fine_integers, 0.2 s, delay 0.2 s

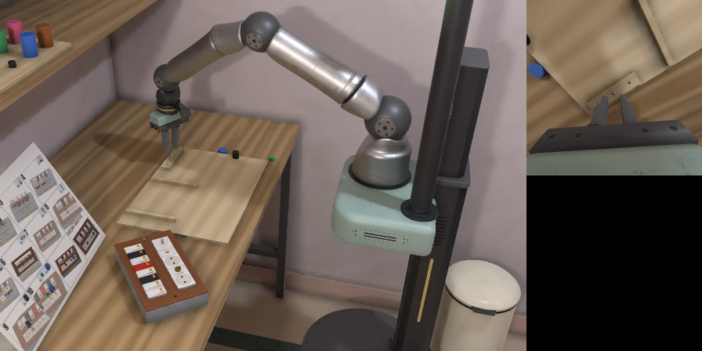R 671 -104 64, 0 0 -100, 50 86 0, 21. Base. Camera 23 1431 996, 19 -83 -53, -97 -24 2
67077,-10355,6376,8167,30287,16,2137,0,0,0

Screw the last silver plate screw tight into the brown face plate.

67052,-10373,5401,8226,30303,14,2137,-1,3,0
